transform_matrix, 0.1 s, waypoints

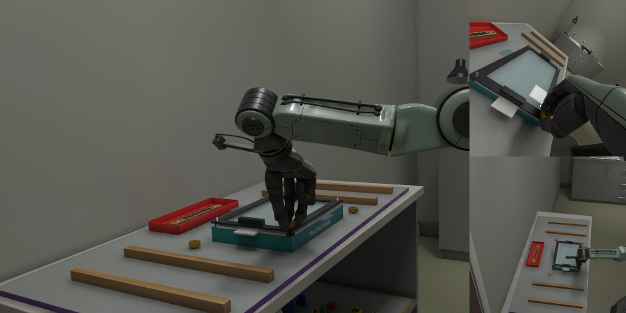R 588 -157 78, 1 0 -100, -38 -92 0, 15, tips 18 39 148, 31 73 149, 8 73 149, -13 52 68. Base. Camera 451 879 370, 22 -96 -15, -97 -22 -6
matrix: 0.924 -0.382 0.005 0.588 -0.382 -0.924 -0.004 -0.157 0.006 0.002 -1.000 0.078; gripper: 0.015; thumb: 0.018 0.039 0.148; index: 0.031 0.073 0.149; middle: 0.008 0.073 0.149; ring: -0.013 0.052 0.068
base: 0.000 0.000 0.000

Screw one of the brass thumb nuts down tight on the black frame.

matrix: 0.927 -0.376 -0.002 0.588 -0.376 -0.927 0.001 -0.157 -0.002 0.000 -1.000 0.078; gripper: 0.000; thumb: 0.023 0.055 0.143; index: 0.030 0.065 0.146; middle: 0.008 0.068 0.147
